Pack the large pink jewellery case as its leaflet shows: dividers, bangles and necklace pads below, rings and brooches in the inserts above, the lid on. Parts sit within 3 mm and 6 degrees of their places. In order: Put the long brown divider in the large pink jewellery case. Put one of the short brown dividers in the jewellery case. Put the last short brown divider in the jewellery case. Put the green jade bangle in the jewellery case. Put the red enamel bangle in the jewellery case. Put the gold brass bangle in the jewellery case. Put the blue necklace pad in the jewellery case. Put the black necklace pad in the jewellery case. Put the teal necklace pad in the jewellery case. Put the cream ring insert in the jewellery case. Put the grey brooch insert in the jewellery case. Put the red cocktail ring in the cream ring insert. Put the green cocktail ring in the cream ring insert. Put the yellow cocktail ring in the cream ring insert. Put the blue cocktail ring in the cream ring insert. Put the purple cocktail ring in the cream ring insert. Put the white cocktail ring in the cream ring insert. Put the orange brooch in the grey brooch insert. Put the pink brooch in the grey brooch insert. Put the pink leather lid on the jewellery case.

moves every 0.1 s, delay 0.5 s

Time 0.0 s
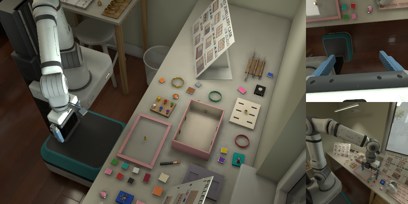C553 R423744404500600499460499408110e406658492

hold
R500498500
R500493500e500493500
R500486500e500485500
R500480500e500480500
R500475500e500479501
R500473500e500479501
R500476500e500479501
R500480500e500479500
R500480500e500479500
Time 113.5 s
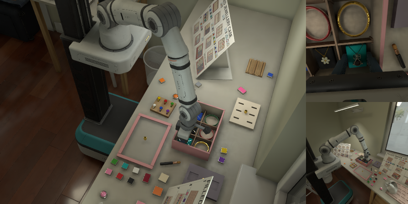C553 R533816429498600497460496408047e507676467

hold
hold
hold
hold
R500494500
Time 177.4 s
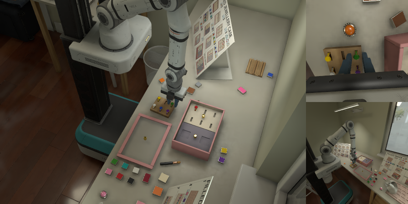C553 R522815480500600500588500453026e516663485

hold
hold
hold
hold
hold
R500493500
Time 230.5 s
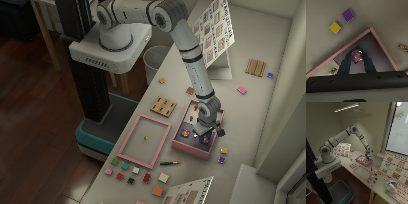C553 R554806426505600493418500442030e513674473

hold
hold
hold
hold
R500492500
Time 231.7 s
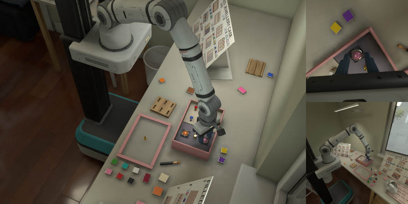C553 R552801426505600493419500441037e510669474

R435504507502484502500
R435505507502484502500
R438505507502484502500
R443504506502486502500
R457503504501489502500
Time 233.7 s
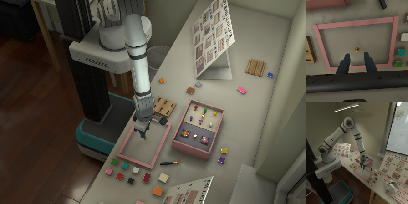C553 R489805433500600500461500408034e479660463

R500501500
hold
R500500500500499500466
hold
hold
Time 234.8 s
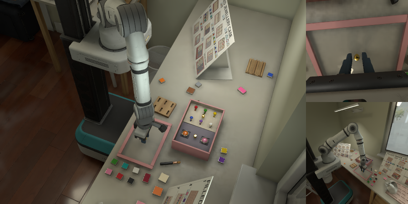C553 R489816433500600500461500408014e480668458

R500480500
R500464500
R501452500
R507453502
R517463504
R536476506500501500500
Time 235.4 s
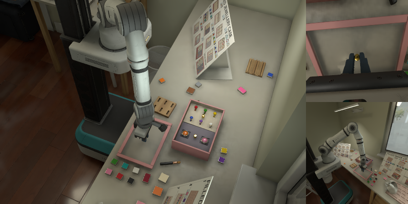C553 R489810433500600500461500408013e480664460

R553486509
R561494511
R563498512
R563500512
R563500512
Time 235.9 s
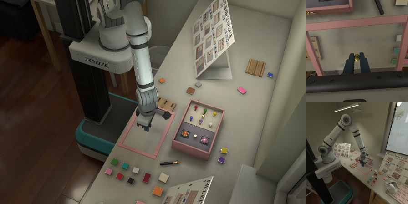C553 R500791434500600500460500408013e481650474

R561500511
R557500510
R543501508
R527500505
R511500501
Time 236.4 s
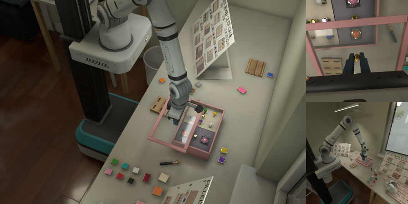C553 R534790441500600500460500408013e499653481

R503499500
hold
hold
hold
R499506500
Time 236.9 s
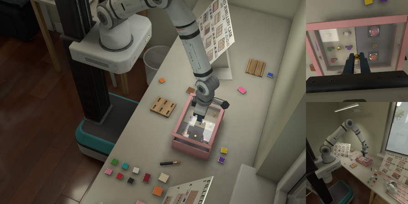C553 R550790443500600500461500408013e509658484

R499513500
R500516500
R500514500
R499508500
hold
R500499500
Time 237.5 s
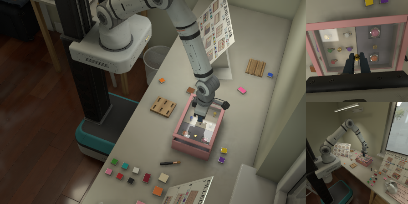C553 R550794443500600500460500408013e510660483

hold
hold
hold
R500500500
R500501500
R500502500
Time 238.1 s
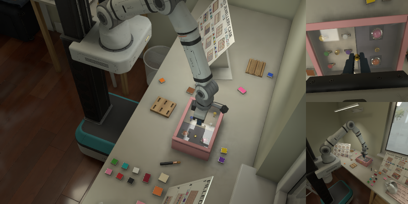C553 R550797443500600500460500408013e511662481

R500503500
R500504500
R500504500
R499503500
hold
R499501501500500500514
R499501501500500501511
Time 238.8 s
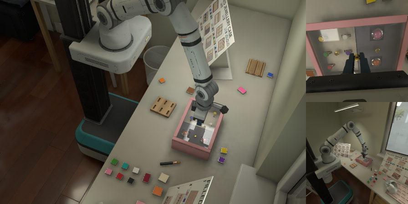C553 R550799443500600500460500408013e512663481

R500500500500500500500
hold
hold
hold
hold
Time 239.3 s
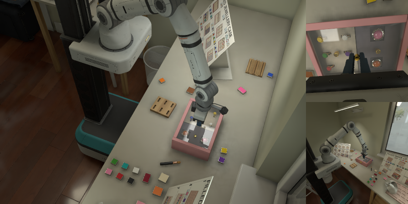C553 R550800443500600500461500408017e512664481

hold
R500493500
R500484500500500500540
R499473501500500500540
R498464502500500500540
R494457505500500500539
R490454509
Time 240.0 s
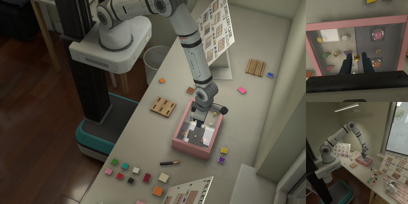C553 R550800443501600500460500408024e512663481

R485456514
R483461516
R486472513
R492482508
R496492504
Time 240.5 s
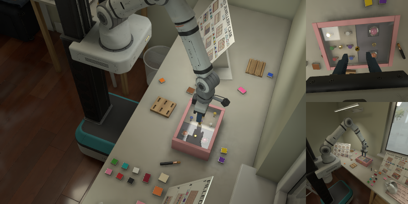C553 R548782445501600500460500408053e504650489

hold
hold
hold
hold
hold
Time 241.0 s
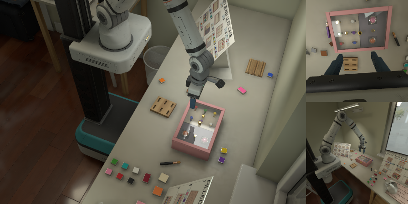C553 R542766451501600500460500408070e495640497

hold
hold
hold
hold
hold
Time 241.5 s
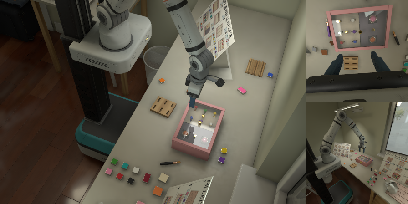C553 R542766451501600500460500408070e495640497

hold
hold
hold
hold
hold
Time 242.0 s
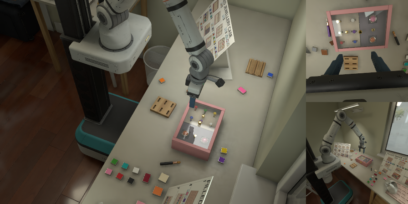C553 R542766451501600500460500408070e495640497

done
